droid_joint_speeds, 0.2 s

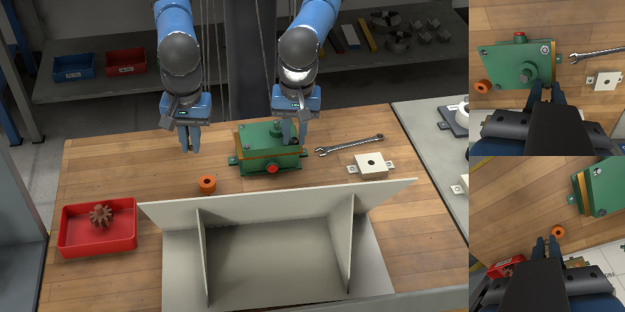R joints -8 22 84 0 -106 -165, 562 -150 107, 0 0 -100, 12 99 0, 12. L joints -18 20 84 0 -104 -170, 533 69 90, 0 0 -100, 13 99 0, 22. Torso joints 818. Base. Camera 1353 -45 839, -72 -1 -70, 2 100 -4

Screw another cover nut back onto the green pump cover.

[0.00, 0.00, 0.00, 0.00, 0.00, 0.00, 1.00, 0.00, 0.00, -0.01, 0.00, 0.00, 0.14, 0.71, 0.000, 0.000, 0.000, 0.00]
